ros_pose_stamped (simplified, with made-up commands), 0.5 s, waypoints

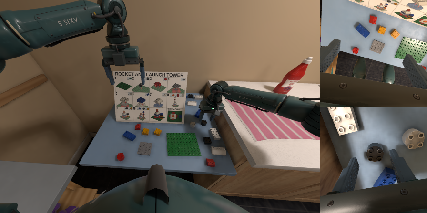R 523 -281 845, 0 0 -100, 0 100 0, 54. L 499 115 1110, 0 0 -100, 0 -100 0, 110. Base. Head -2 42. Camera 113 -2 1315, 75 -2 -66, -3 -100 0
right_pose: {position: {x: 0.5232, y: -0.2812, z: 0.8447}, orientation: {x: 0.000, y: 1.000, z: 0.000, w: 0.002}}
right_gripper: {position: 0.0545}
left_pose: {position: {x: 0.4992, y: 0.1155, z: 1.1098}, orientation: {x: -1.000, y: 0.000, z: -0.001, w: 0.000}}
left_gripper: {position: 0.1100}
base: {forward: 0.0000, left: 0.0000, turn_left: 0.000}
head: {pan: -0.027, tilt: 0.727}

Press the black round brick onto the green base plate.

right_pose: {position: {x: 0.5228, y: -0.2780, z: 0.8210}, orientation: {x: 0.000, y: 1.000, z: 0.000, w: 0.002}}
right_gripper: {position: 0.0445}
left_pose: {position: {x: 0.4993, y: 0.1156, z: 1.1098}, orientation: {x: -1.000, y: 0.000, z: -0.001, w: 0.000}}
